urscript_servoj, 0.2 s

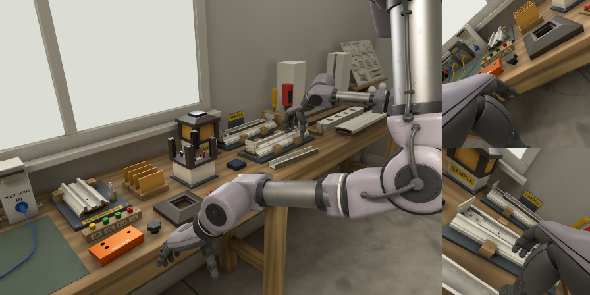R joints -19 10 110 -10 -58 30, 376 -356 841, 0 -2 -100, 93 -37 1, 57, tips 16 11 124, 24 82 125, 5 82 126, -14 83 122, -36 83 109. L joints -19 14 95 12 -38 2, 356 355 745, 0 0 -100, -100 0 0, 96, tips 15 12 123, 26 -105 124, 5 -106 125, -16 -106 122, -40 -102 103. Torso joints 548. Base. Camera -19 795 1264, 50 -78 -37, -85 -53 -4
servoj([-0.3241, 0.1703, 1.9200, -0.1661, -1.0142, 0.5272]) # right
rq_move(105) # right
set_thumb([0.016, 0.011, 0.124]) # right
set_index([0.024, 0.082, 0.125]) # right
set_middle([0.005, 0.082, 0.126]) # right
set_ring([-0.014, 0.083, 0.122]) # right
set_little([-0.036, 0.083, 0.109]) # right
servoj([-0.3353, 0.2445, 1.6540, 0.2166, -0.6711, 0.0335]) # left
rq_move(0) # left
set_thumb([0.015, 0.012, 0.123]) # left
set_index([0.026, -0.105, 0.124]) # left
set_middle([0.005, -0.106, 0.125]) # left
set_ring([-0.016, -0.106, 0.122]) # left
set_little([-0.040, -0.102, 0.103]) # left
set_torso([0.548])
set_base([0.000, 0.000, 0.0000])

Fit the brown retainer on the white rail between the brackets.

servoj([-0.3617, 0.0670, 1.8957, -0.2415, -0.9487, 0.5084]) # right
rq_move(106) # right
set_thumb([0.015, 0.011, 0.124]) # right
set_little([-0.035, 0.083, 0.109]) # right
servoj([-0.3341, 0.2423, 1.6534, 0.2168, -0.6708, 0.0322]) # left
set_base([0.000, 0.000, -0.0003])
